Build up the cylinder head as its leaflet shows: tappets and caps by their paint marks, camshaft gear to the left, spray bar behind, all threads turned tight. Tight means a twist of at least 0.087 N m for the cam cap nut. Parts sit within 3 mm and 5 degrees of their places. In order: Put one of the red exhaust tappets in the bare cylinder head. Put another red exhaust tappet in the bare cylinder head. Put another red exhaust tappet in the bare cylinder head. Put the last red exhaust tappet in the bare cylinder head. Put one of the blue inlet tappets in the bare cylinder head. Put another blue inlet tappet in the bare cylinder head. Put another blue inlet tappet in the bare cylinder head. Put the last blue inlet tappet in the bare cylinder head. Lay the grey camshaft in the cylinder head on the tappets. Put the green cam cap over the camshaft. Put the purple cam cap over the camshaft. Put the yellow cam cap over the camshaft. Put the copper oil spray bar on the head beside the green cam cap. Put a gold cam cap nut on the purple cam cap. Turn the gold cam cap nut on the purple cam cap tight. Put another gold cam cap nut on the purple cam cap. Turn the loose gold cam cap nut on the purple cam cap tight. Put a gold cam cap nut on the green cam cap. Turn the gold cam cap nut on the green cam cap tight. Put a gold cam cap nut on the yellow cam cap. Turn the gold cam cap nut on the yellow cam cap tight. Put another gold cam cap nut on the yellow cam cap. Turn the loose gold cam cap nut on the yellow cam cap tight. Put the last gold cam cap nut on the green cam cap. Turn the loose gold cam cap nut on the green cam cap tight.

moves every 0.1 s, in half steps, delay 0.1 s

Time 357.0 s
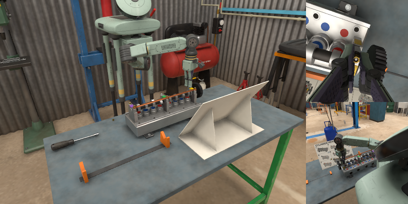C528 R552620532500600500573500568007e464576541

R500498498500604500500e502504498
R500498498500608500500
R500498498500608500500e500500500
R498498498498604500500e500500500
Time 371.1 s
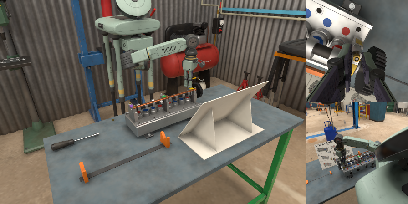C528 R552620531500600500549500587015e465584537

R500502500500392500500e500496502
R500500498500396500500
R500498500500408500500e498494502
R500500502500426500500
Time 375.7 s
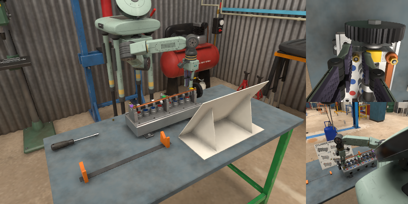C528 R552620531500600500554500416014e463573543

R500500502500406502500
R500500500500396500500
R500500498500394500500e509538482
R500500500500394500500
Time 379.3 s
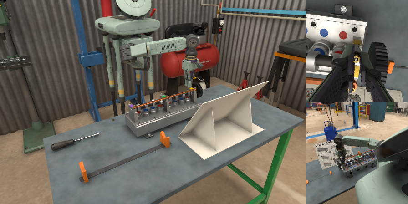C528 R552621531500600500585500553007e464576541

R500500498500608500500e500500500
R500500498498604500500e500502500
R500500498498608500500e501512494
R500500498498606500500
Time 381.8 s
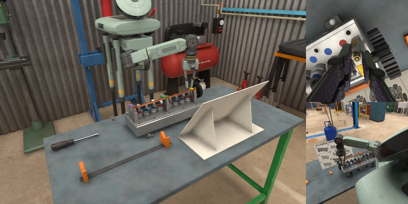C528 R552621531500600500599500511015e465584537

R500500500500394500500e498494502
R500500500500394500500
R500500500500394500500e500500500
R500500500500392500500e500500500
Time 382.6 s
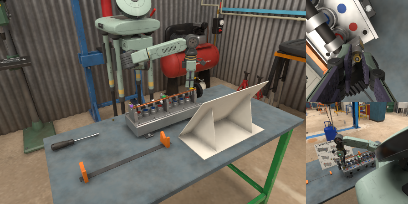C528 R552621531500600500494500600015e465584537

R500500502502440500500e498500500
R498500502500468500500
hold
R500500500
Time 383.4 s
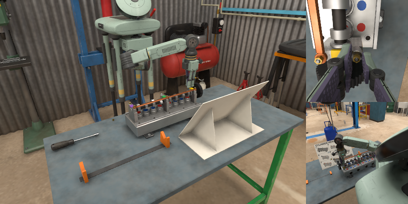C528 R551621531500600500450500587014e465584537

hold
hold
R500500498500500500497
R500500498500510500500
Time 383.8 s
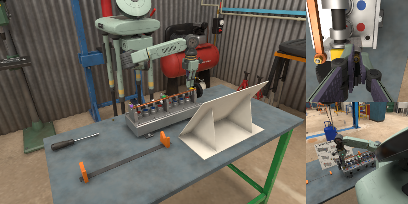C528 R551621532500600500450500587007e465585537

R502500498500534500500
R502500498500560500500
R502500498500584500500
R502500498498602500500
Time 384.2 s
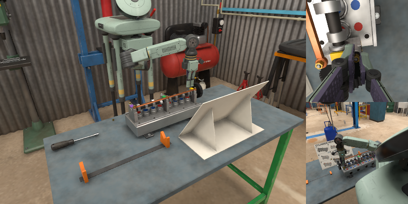C528 R551621532500600500470499595006e465583538

R502500498498606500500
R502500498498608500500
R502500498498606500500e499490504
R502500498498608500500e500498500
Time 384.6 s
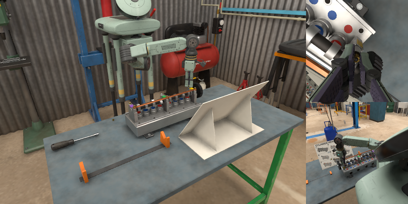C528 R552621532500600501541500591006e464576541

R502500498498608498500e499506496
R501500496498608500500e498500500
R501500496500606500500e502504498
R499500496500608500500
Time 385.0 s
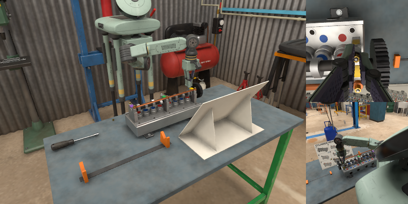C528 R552621531500600500593500536006e464576541

R500500498498606500500e500500500
R500502498498606500500e500500500
R500500498500608500500e501510496
R500502498500600500500e500500500
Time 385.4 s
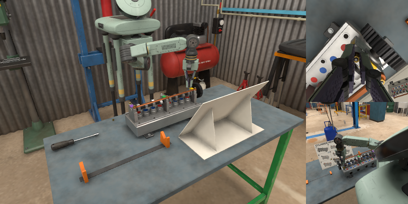C528 R552621531500600500592500461006e464576541

R500500498498584500500
R500500498498562500500
R500500498500532500500
hold
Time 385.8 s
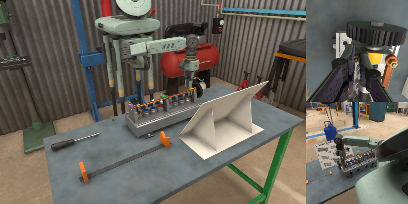C528 R552621531500600500554500416006e463574542

hold
R500500498500500500508
hold
hold
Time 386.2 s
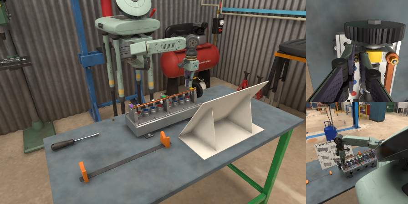C528 R552621531500600500549500413008e463573542

R500502500498498500500
R500500502498496500500
R500500502500478500500
R500500502500454500500
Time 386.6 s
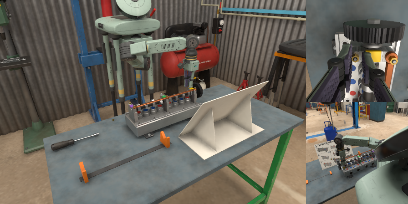C528 R552621531500600500550500414014e463573542

R498502502500426500500e503532485
R498500502500408500500
R500500500500398500500
R502500500500396500500
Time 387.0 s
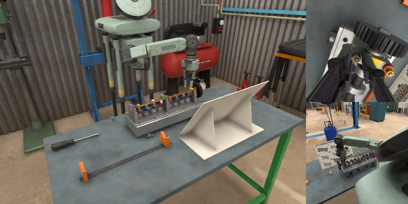C528 R551621531500600500585500447014e464579540

R500500500500394502500
R500500500500392502500e505514493
R500500500500392500500e502506498
R500500500500392500500
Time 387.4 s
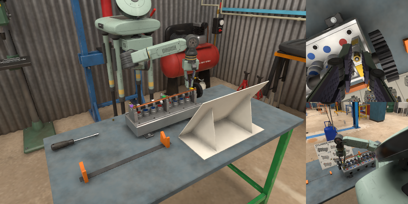C528 R552621531500600500598500519014e465584537

R500500500500392500500e500500500
R500500500500392500500
R500500500500394500500e498492502
R500502500500394500500e500496502
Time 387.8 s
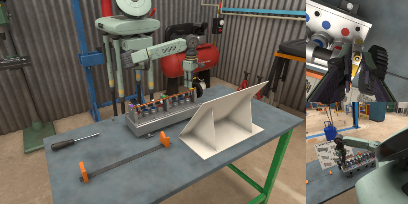C528 R552621531500600500557500582014e465585537

R500500498500394500500
R500500500500394500500e500500500
R500500500500408500500
R498500502498424500500
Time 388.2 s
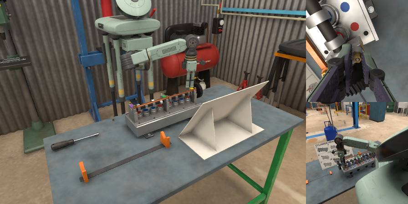C528 R552621531500600500485500599014e465585537

R498500502500454500500
hold
hold
R500500500500500500500
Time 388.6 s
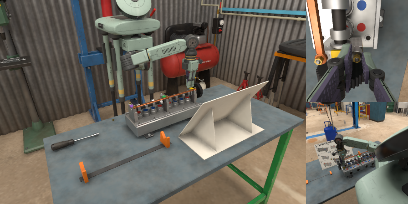C528 R551621531500600500450500587014e465587537

hold
R500500500500500500492
hold
hold
hold
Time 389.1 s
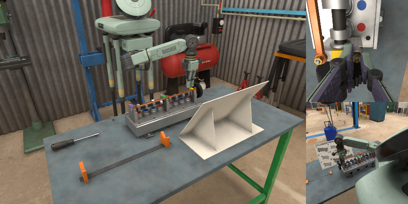C528 R551621531500600500450500587008e465587537

hold
hold
R500500498500502500500
R502500498500520500500
R502500500500546500500
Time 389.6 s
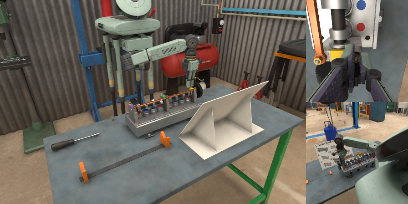C528 R551621532500600500450500587007e465587537

R502500500498574500500
R502500500498594500500
R502500498500606500500
R502500498500606500500
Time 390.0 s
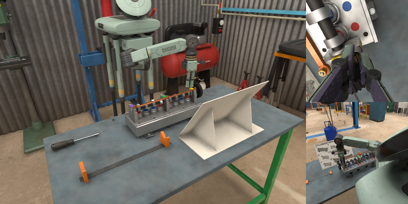C528 R552621532500600500496500600007e465582538

R502498498500608500500
R502498498498606500500e498482509
R502498498498606500500e499490504
R502498498498606500500e500504498
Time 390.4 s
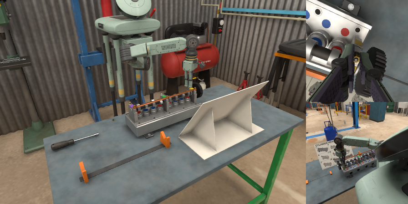C528 R552621532500600501566500575007e464576541

R500498498498606500500
R500498498498608500500e500500500
R500498498498606500500e498500500
R500498498500606498500e500506498
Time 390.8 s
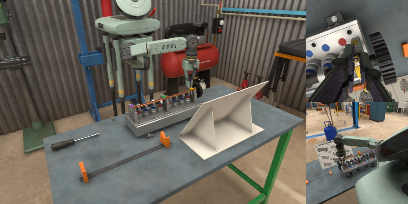C528 R552621531499600500600501508007e464575541

R500498498500606500500e498498502
R500498498500604500500e500494502
R500498498498594500500e502502498
R500498498498574500500
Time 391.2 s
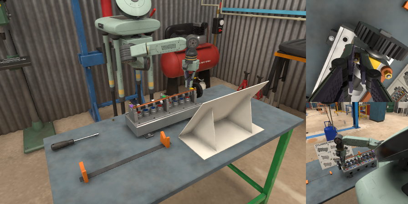C528 R552621531500600501578501437007e464576541

R500498498500546500500
hold
hold
R500498500498500500508
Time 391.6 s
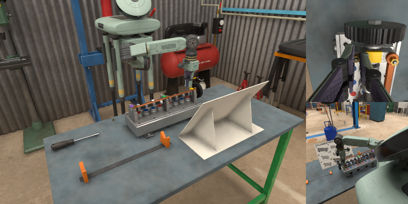C528 R552621531500600500550500413007e464575541

hold
hold
hold
R500500500500498500500
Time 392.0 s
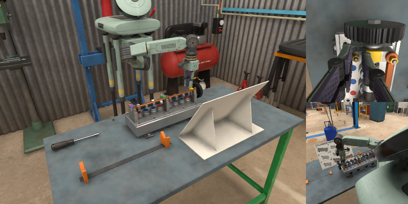C528 R552621531500600500550500413015e464575542

R500500500500482500500
R498498502500460500500
R498500502500436500500
R500500500500420500500e505534485
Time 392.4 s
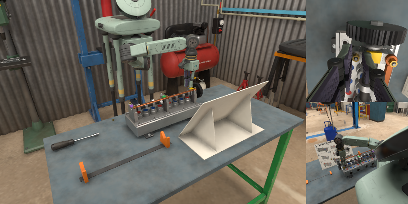C528 R552621531500600500561500421015e464576541

R500500500502412502500
R500500500500410502500
R502500502500422500500
R502500500500436500500
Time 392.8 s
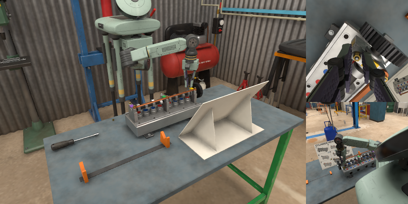C528 R552620531500600500595500470015e465582538

R502500500500462500500
R500500500500484500500
hold
R500500500
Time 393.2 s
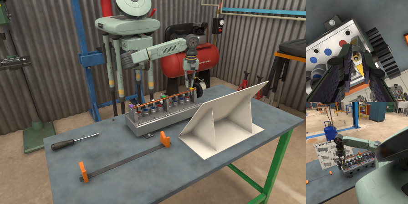C528 R552620531500600500600500500015e466585537

R500500500500502500485
hold
R500500500
hold
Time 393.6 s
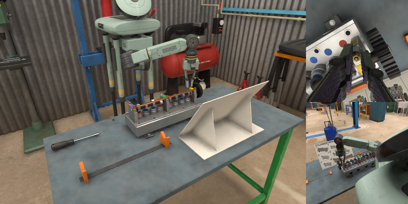C528 R552620531500600500600500500009e466585537

hold
hold
hold
R500502498500518500500
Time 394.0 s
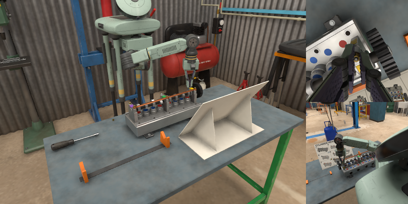C528 R552620531500600500600500500007e466585537

R500502498500542500500
R500502498500550500500
R500502498500546500500
R500502498500536500500
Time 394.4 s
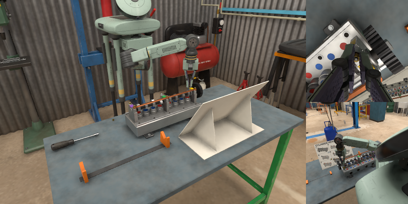C528 R552620531500600500597500478006e465583538

R500502498500528500500e500498500
R500502500498516500500
hold
R500502500500502500500
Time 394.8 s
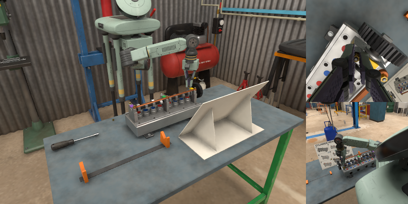C528 R552620531500600500591500459006e465581538

hold
R500502498500502500510
R500502500500502500509
hold
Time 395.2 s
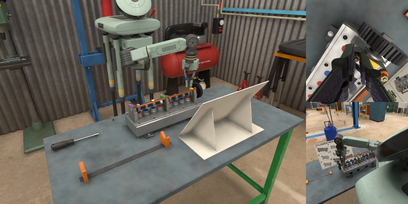C528 R552621531500600500591500458009e465581538

hold
R500500500
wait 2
R500488500
R500472500500498500500
R500460500500488500500
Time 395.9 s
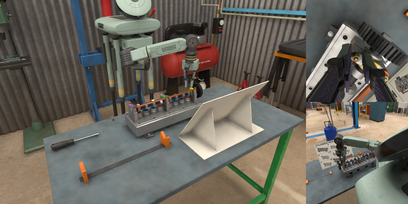C528 R552620531500600500591500458015e465581539

R496458499500476502500
R483468495500458502500
R466484492500442500500
R440500485500434500500e448516504
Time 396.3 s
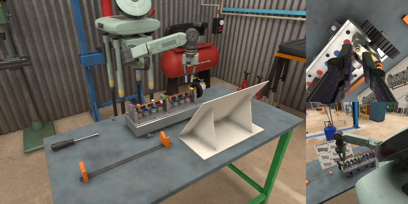C528 R551612531500600500597500474015e465579539

R421508480500434500503e427512512
R404516477500436500500e410510521
R394524475500438502500e400508531
R392530476500446502500e400500541
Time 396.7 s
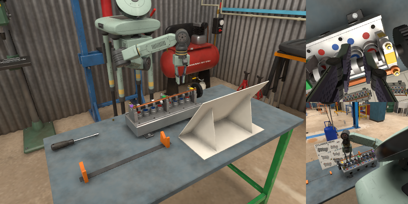C528 R535613527500600499598500521018e451582542

R391532474502452502500e405508544
R394532475502458502500e412506549
R393534473500460502500e417520546
R396534475500464500500e422516551
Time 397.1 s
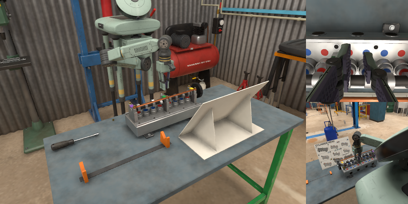C528 R512620522500600500584500554018e431583551

R394536475500466500500e427516554
R394536475500466502500e434506559
R393536473500464502503e440506560
R393538473500462500500
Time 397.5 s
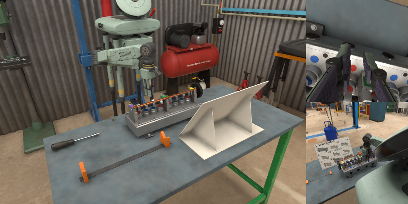C528 R491627517500600500568500573018e415587562

R394538475500462500500e450528550
R396540475500460502500e456528547
R396542475498454502500e464520545
R398544474500448502500e465528543
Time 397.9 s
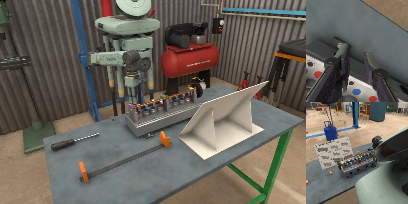C528 R468635511500600500546500589021e405592573

R400544476500444500500e470536536
R408546478500438500500
R419546481498432502503
R440542485498430502500
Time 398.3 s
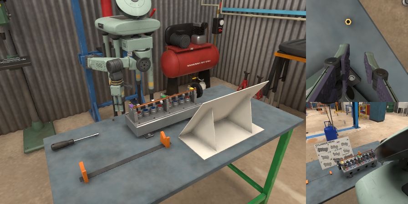C528 R448645507501600500507500600021e398599581

R462538491500434502500
R481532495500454502500
R494526499500476500500
R500514500498490500500
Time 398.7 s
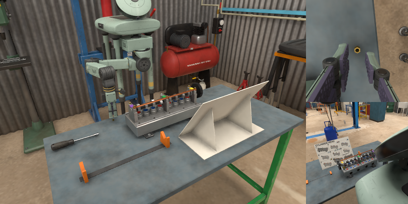C528 R438653504500600500464500593024e396605583

hold
hold
hold
R500508500
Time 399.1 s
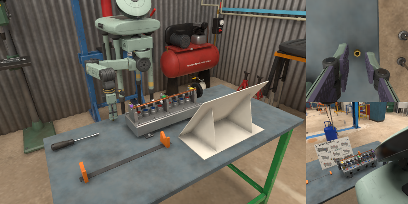C528 R438655504500600500460500592024e396606583

R500518500500498500500
R500524500
R500522500
R500514500
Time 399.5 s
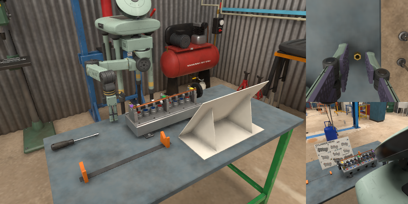C528 R438658504500600500459500591024e396608583

hold
hold
R500500500500500500483
hold
hold
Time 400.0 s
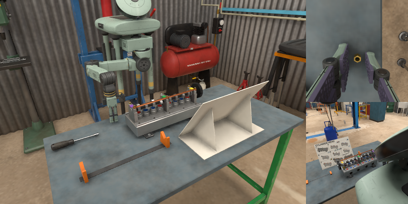C528 R438660504500600500459500591024e396609583

hold
hold
hold
hold
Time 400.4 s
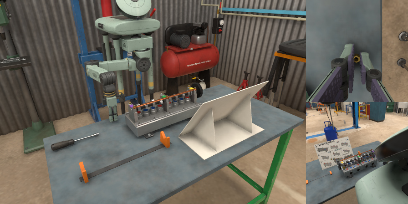C528 R438660504500600500459500591007e396609583

R500500500500500500497
hold
hold
hold
